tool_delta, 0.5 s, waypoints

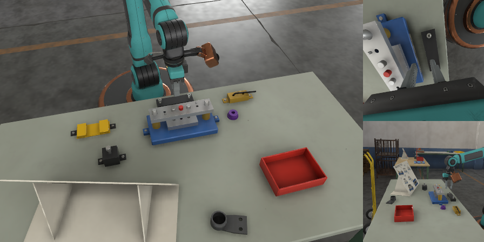R -40 707 804, 0 100 0, -21 0 98, 33. Base. Camera 810, -2 74 67, 100 3 0

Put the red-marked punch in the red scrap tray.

R500414465500500500495 B500500500
